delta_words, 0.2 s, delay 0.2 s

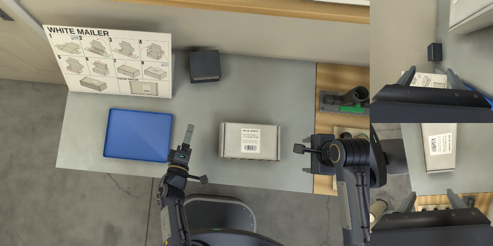R 383 847 27, 0 100 1, 7 -1 100, 80. L 15 919 103, 26 31 91, -9 95 -30, 80. Base. Camera 1078, 0 99 15, 100 0 0

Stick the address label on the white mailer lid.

done
